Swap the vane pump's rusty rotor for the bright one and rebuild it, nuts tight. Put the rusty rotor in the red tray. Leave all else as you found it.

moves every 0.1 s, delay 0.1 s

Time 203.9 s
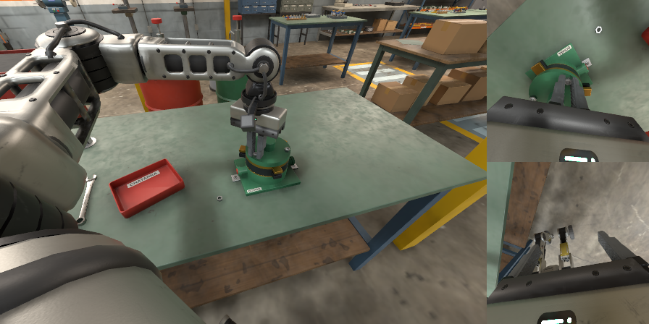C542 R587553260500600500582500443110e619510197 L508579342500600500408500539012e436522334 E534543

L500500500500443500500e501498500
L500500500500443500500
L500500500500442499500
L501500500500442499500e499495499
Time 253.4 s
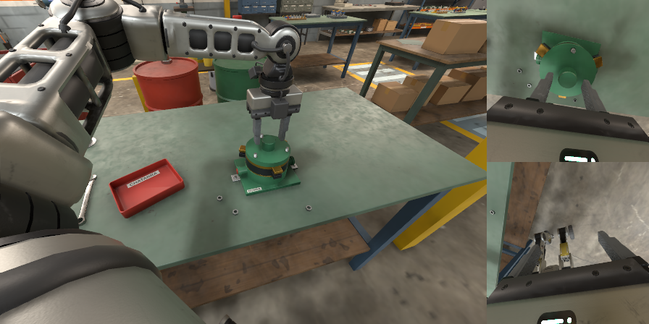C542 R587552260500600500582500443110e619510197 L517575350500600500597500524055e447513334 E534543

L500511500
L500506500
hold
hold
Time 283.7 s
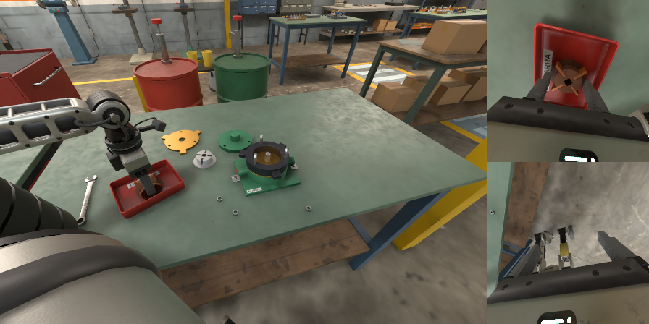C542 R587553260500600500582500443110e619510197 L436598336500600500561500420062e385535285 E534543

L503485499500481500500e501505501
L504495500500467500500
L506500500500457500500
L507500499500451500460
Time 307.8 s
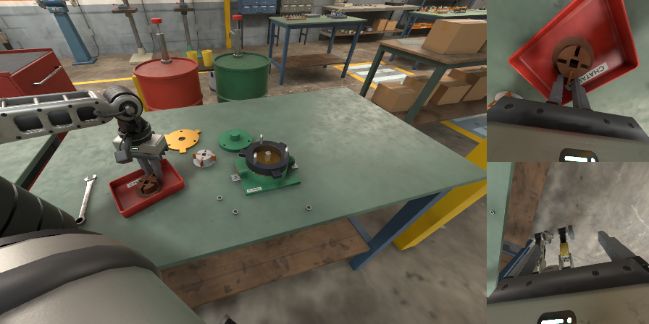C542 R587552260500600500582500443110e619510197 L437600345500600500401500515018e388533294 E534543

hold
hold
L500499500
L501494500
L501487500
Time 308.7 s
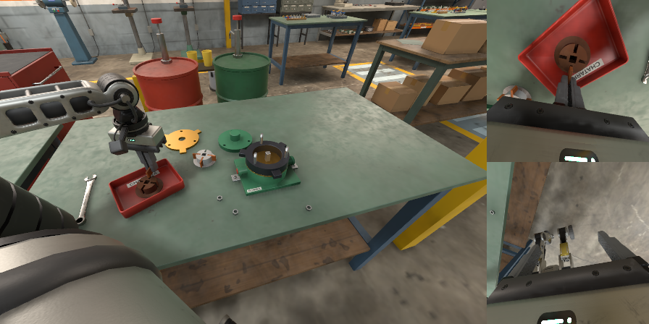C542 R587552260500600500582500443110e619510197 L438593345500600500401500515004e388533294 E534543

L522496520
L530499526
L534501530
L535501531
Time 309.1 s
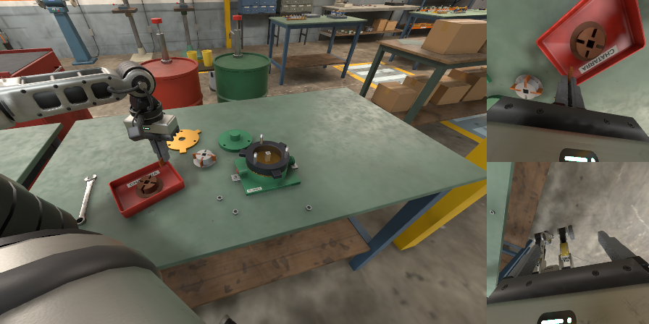C542 R587552260500600500582500443110e619510197 L447591353500600499401500515004e394531305 E534543

L536502531e533490534
L536503531e536490532
L532504528e532494526
L526504523e529496520
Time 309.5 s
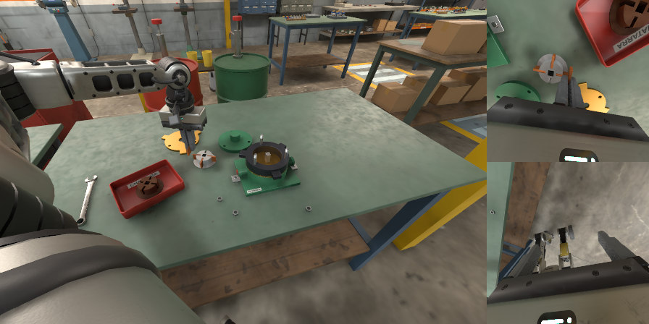C542 R587553260500600500582500443110e619510197 L463592367500600499401500515004e409527320 E534543

L517506515e520498513
L508507508
L503505503
hold
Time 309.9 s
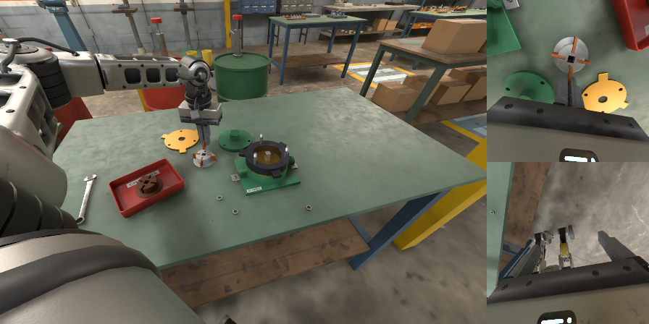C542 R587552260500600500582500443110e619510197 L471594374500600499401500515004e418526327 E534543

hold
hold
hold
L499500500
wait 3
L500501500
L500503500
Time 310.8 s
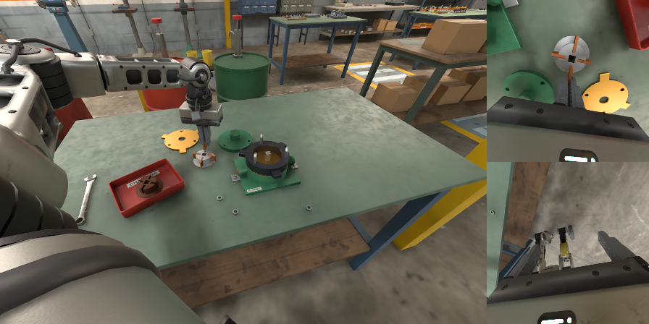C542 R587552260500600500582500443110e619510197 L471595374500600500401500515004e418526327 E534543

L501505500
L501506500
L500506500
L500505500
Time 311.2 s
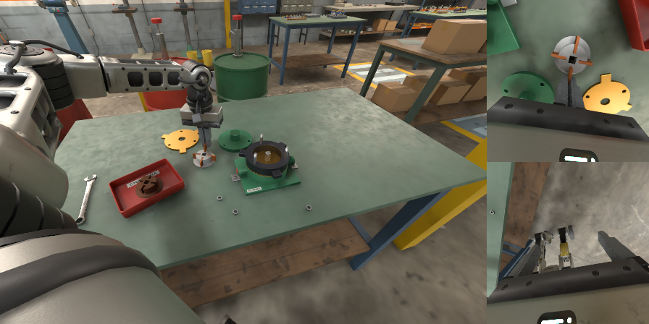C542 R587552260500600500582500443110e619510197 L471596374500600499401500515004e419527327 E534543

L500505500500500499500
L500506500
L500506500
L500505500
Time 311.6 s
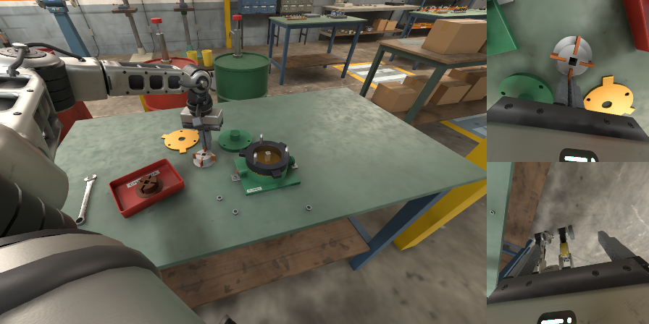C542 R587552260500600500582500443110e619510197 L471599374501600499401501515004e419527327 E534543

L500505499
L500505499
hold
hold
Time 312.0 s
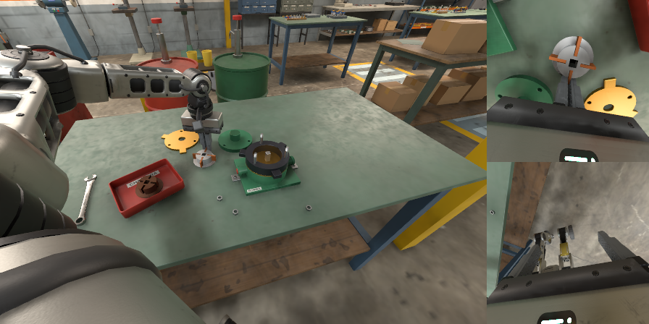C542 R587552260500600500582500443110e619510197 L471601374501600500401501515004e419528327 E534543

L500500500500500500511
hold
hold
L500495500
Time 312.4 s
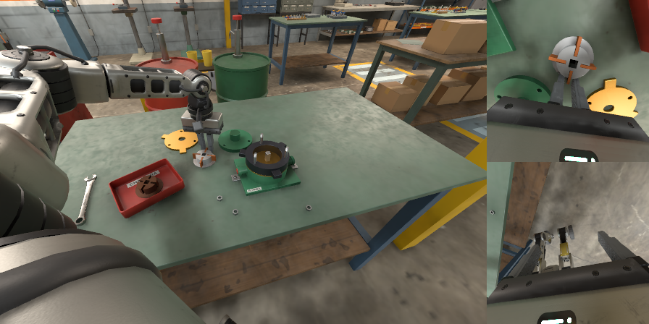C542 R587552260500600500582500443110e619510197 L471601374500600500401501515015e419528327 E534543

L500487500
L500479500500498500500
L500473499500495500500
L500478498500484500500
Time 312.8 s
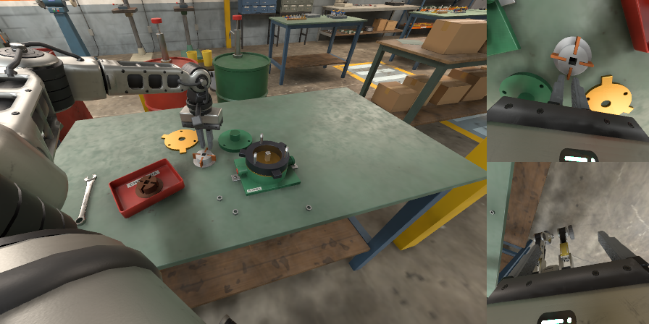C542 R587552260500600500582500443110e619510197 L471596374500600500401501514015e418527327 E534543

L500489496500470500500
L499496495500459500500
L499498494500453500540
L499499493500451500540e496496497
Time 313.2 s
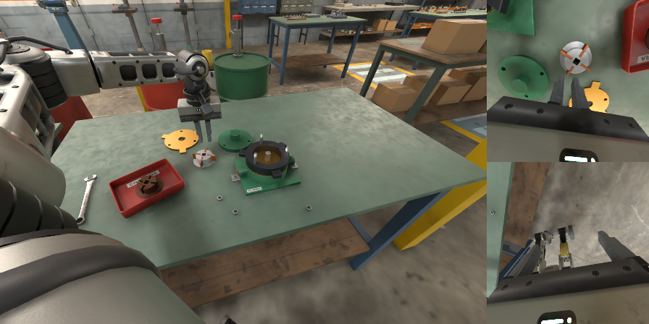C542 R587552260500600500582500443110e619510197 L471590372501600500404501473015e416526326 E534543

L499499493500450500540
L499500493500450500518
L499502493499450500500
L499504494499449500500
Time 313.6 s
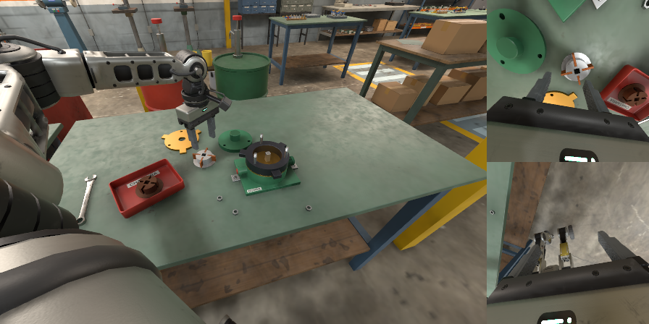C542 R587553260500600500582500443110e619510197 L470590369500600500448500414062e414525324 E534543

L499507494500449500500
L499509493500452500500
L499509494500455500500e498499498
L500507495500463500500
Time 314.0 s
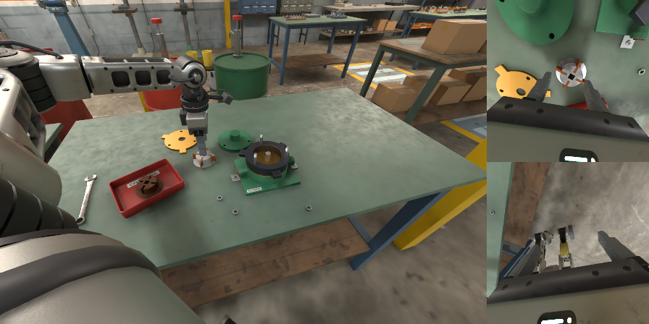C542 R587553260500600500582500443110e619510197 L470592366500600500521500402062e413527323 E534543

L500504497500474500500
L499503498500486500500
hold
L500500500
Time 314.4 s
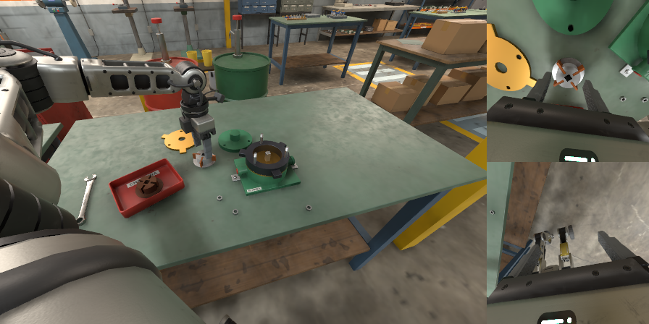C542 R587552260500600500582500443110e619510197 L470594365500600500559500419062e412526323 E534543

L500500500500500500500
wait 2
L500505500
L500513499
L499517499
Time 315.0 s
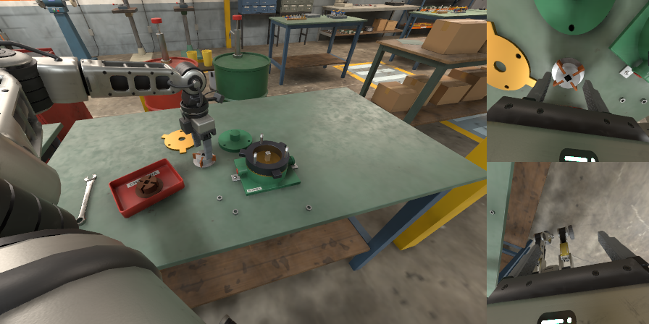C542 R587552260500600500582500443110e619510197 L470595365500600500559500420062e412527323 E534543

L499517500
L500511500
L500504500
hold
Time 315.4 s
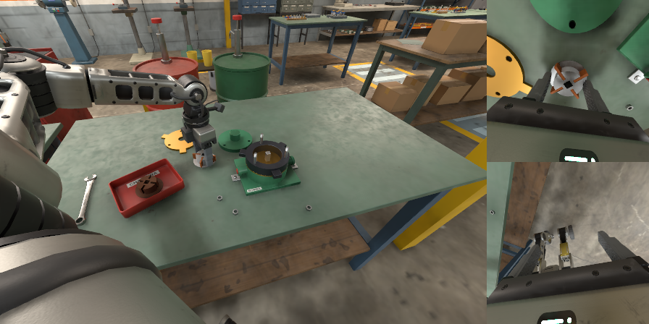C542 R587552260500600500582500443110e619510197 L469602364500600500559500419062e413528324 E534543

L500500500
L500500500500500500460
L500500500500500500460
L500500500500500500460
L500500500500500500490
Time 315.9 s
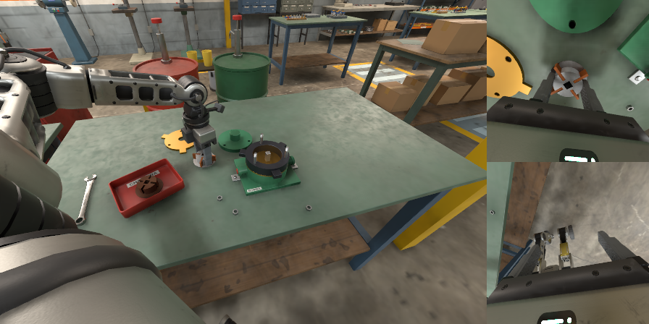C542 R587552260500600500582500443110e619510197 L469602364500600500559500419049e413528324 E534543

L500500500500500500490
L501495500500500500490
L501487500
L506478499500498500500
L514472496500496500500
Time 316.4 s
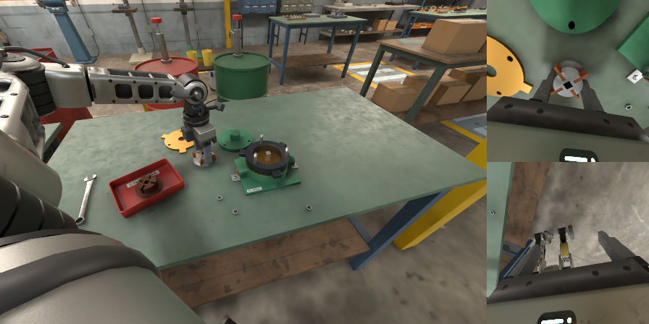C543 R587552260500600500582500443110e619510197 L470600364500600500559500419049e413528323 E534543

L523467493500494500500
L529465491500493500500
L534465491500492500500
L536467490500491500500e523483511
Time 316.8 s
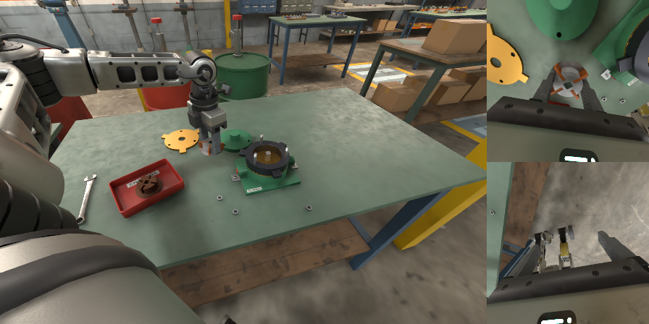C543 R587552260500600500582500443110e619510197 L479587362500600500566500425049e417524326 E534543

L538471489500490500500
L541476488500490500500
L544483488500489499500
L545489487500488499500
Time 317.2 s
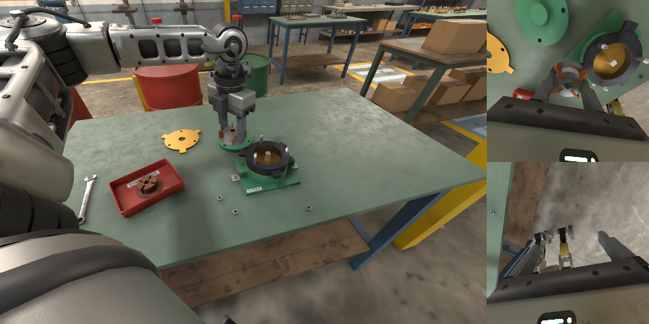C542 R587552260500600500582500443110e619510197 L496574357500600500576500435049e429518331 E534543

L542496488500490500500
L536501490500491500500
L524509493500494499500
L512518496500497499500
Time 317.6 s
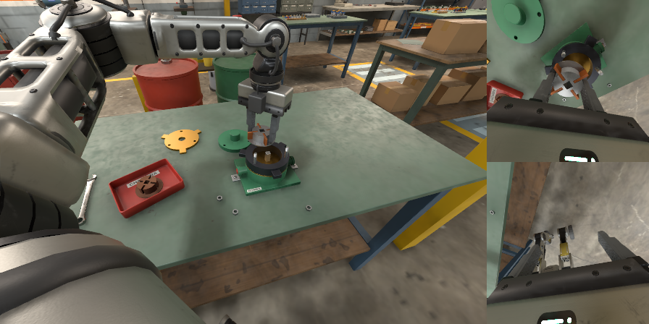C542 R587552260500600500582500443110e619510197 L514572352500600500586500448049e444515334 E534543

L504521499e506505502
L501518500
L500510500
hold
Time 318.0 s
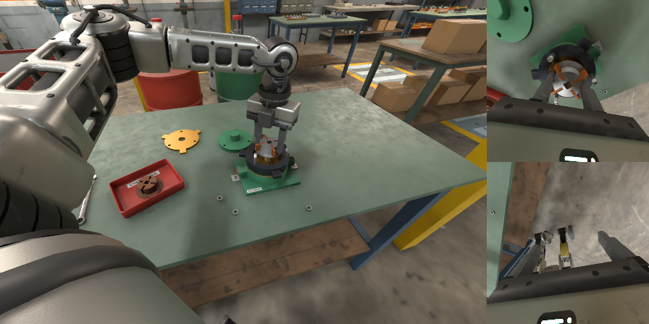C543 R587553260500600500582500443110e619510197 L517581351500600500587499451049e447518335 E534543

L499500500
hold
hold
L500500500
L500502499
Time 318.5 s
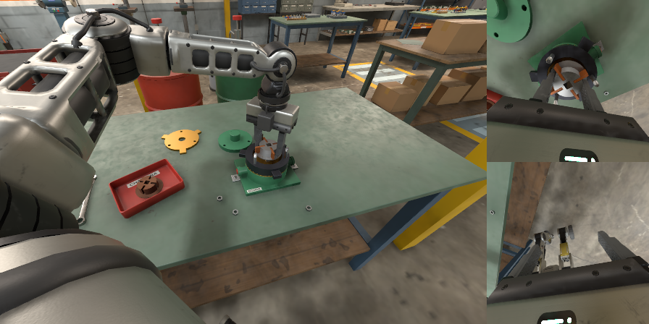C543 R587553260500600500582500443110e619510197 L517582351501600500587499451049e447518335 E534543

L500504499
L500505500
L500505500
L500506500
